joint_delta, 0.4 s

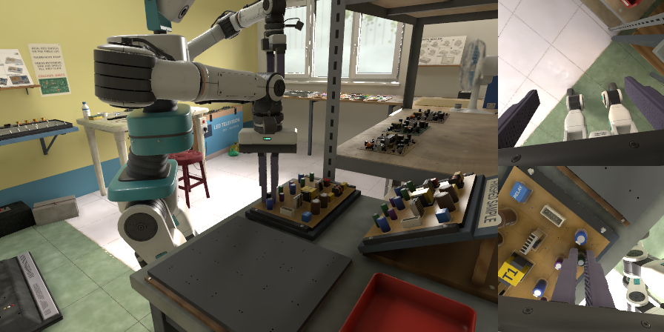R joints 37 91 -46 127 -95 82 146, 315 -389 898, 0 0 -100, -95 32 0, 11. L joints 119 17 -96 86 118 -95 69, 439 39 1119, 0 0 -100, 0 -100 0, 128. Torso joints 374. Base. Camera 170 -1041 1217, 14 93 -34, 99 -16 -4

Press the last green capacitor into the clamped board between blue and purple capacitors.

R500500500500500500500515 B500500500
